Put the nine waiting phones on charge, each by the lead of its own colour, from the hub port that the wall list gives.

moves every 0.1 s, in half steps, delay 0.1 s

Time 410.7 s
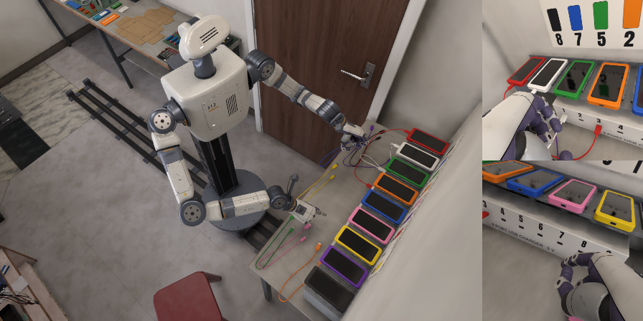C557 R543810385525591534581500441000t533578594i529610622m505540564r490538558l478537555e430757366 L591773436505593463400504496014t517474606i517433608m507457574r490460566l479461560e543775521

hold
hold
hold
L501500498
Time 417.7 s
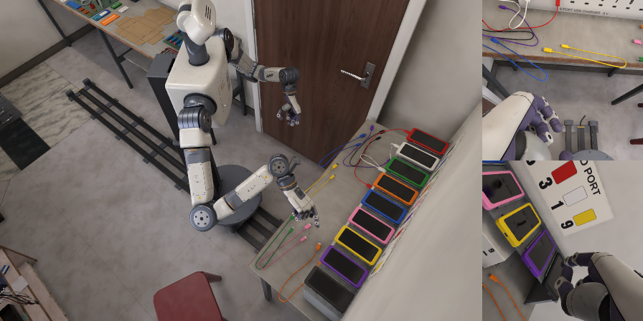C557 R531764360488590458583486445000t533578594i529610622m505540564r490538558l478537555e444755360 L523787492444574463418453532014t517474606i517433608m507457574r490460566l479461560e487779573

B490507582
B491507577
B492507574
B493507568
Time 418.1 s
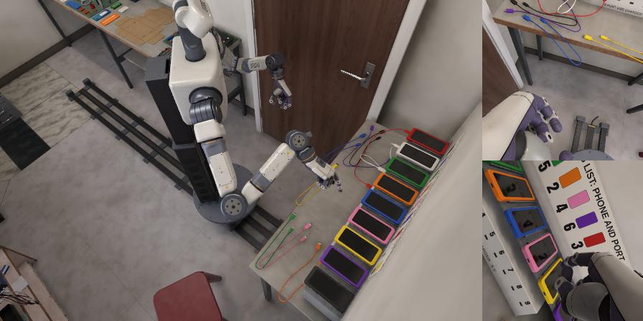C557 R554764391498590457593486466000t533578594i529610622m505540564r490538558l478537555e470755370 L516787516454574451412453512014t517474606i517433608m507457574r490460566l479461560e461779587

B494507563
B495506557
B496505551
B497504544
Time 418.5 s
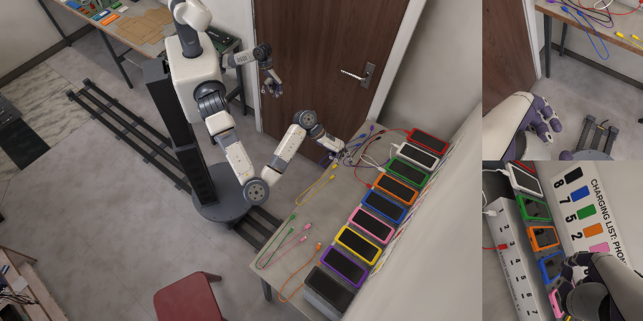C557 R567764418506590457598486483000t533578594i529610622m505540564r490538558l478537555e489755383 L507787535463574444412454496014t517474606i517433608m507457574r490460566l479461560e440779595

B498504536
B498503529
B499502521
B500502513
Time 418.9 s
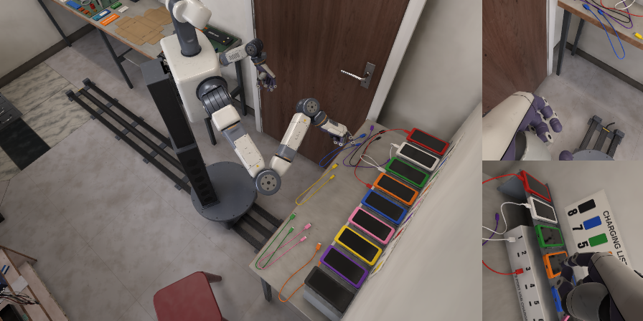C557 R573764434510590458599486493000t533578594i529610622m505540564r490538558l478537555e499755392 L501787544469574440412453487014t517474606i517433608m507457574r490460566l479461560e427779597

hold
hold
hold
hold
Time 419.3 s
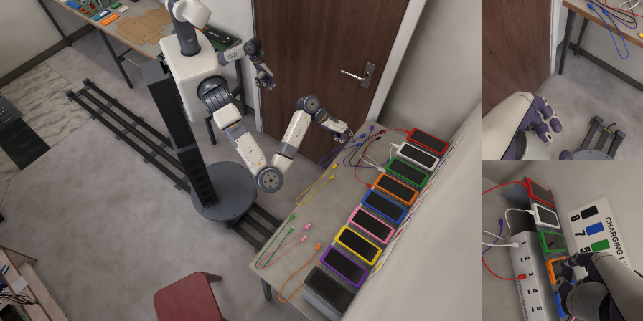C557 R574764436511590458599486495000t533578594i529610622m505540564r490538558l478537555e501755394 L500787545470574440413453486014t517474606i517433608m507457574r490460566l479461560e424779597

hold
hold
R500504500 L500504500
R500516500e500516500 L500516500e500516500
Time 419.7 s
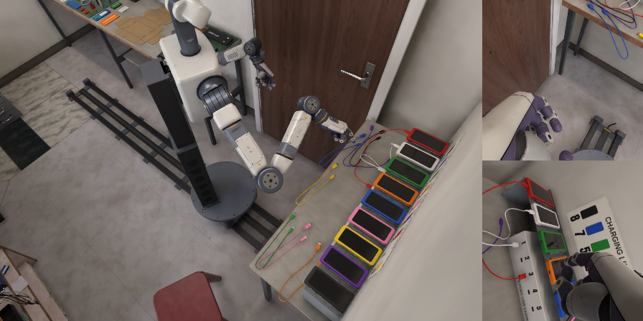C557 R574764436511590458599486495000t533578594i529610622m505540564r490538558l478537555e501755394 L500787545470574440413453486014t517474606i517433608m507457574r490460566l479461560e425779597

R500534500e500534500 L500534500e500534500
R500548500e500546500 L500548500e498546499
R500556500e496548500 L502556501e494546499
R500550500e496546500 L500550500e496544500
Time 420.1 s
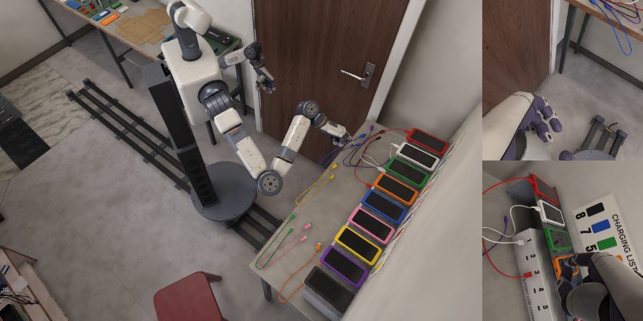C557 R574771436511590458599486495000t533578594i529610622m505540564r490538558l478537555e501760394 L500795545470574440413453486014t517474606i517433608m507457574r490460566l479461560e424785597

R500542500e500542500 L500542500e500542500
R500538500e502540501 L500538500e502542501
R502542501e502542501 L502542501e502542501
R502544501e500544500 L502544501e500544500
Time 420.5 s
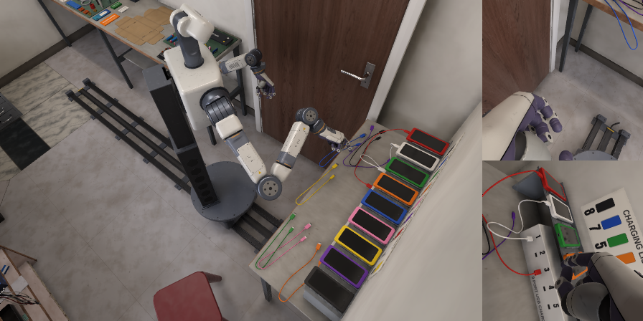C557 R574781436511590458599486495000t533578594i529610622m505540564r490538558l478537555e501770394 L500804545470574440413453486014t517474606i517433608m507457574r490460566l479461560e424794597

R500536500e503542502 L500536500e503542502
R500522500e506534501 L500522500e508536502
R500508500
hold
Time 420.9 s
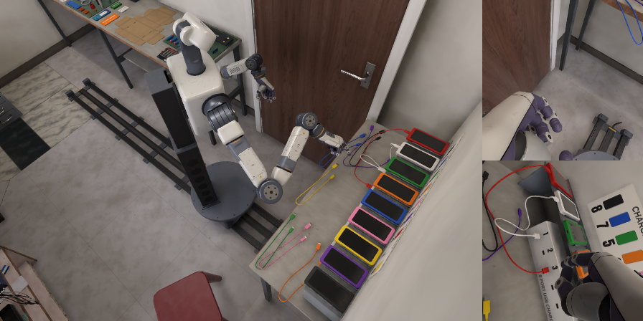C557 R574787436511590458599486495000t533578594i529610622m505540564r490538558l478537555e501778394 L501811545470574440413453486014t517474606i517433608m507457574r490460566l479461560e424802598

L498500499
hold
hold
Rt500499502
Rt499486515i496499501m500500501
